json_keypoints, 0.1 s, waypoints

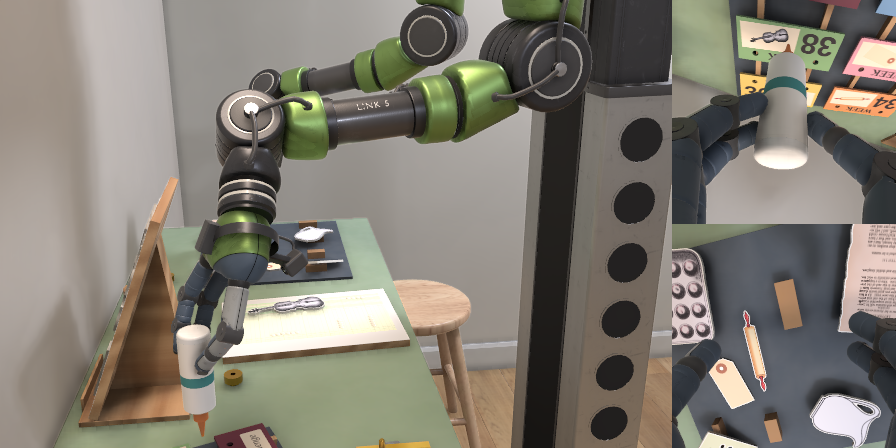R 422 -332 96, 22 -5 -97, -18 -98 1, 90, tips 0 -54 145, 12 52 147, -12 53 147. L 495 365 173, 41 14 -90, -33 94 0, 25, tips 0 22 145, 12 -19 146, -12 -21 146. Base. Camera 447 1049 540, -13 -93 -33, -99 15 -2
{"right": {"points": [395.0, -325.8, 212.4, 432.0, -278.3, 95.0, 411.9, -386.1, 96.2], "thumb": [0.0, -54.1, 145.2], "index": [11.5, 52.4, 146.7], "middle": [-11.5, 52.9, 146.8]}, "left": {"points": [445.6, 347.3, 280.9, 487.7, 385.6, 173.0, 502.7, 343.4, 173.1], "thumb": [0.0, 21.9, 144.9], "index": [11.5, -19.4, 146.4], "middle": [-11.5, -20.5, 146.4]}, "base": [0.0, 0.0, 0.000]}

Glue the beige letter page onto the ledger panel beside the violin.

{"right": {"points": [441.0, -429.8, 205.9, 461.6, -379.0, 86.0, 429.2, -483.5, 86.1], "thumb": [0.0, -54.3, 145.1], "index": [11.5, 52.7, 146.7], "middle": [-11.5, 52.1, 146.6]}, "left": {"points": [445.7, 347.4, 281.0, 490.3, 378.8, 173.0, 500.3, 350.7, 173.1], "thumb": [0.0, 6.9, 139.9], "index": [11.5, -6.8, 142.6], "middle": [-11.5, -6.8, 141.6]}, "base": [0.3, 0.2, 0.000]}
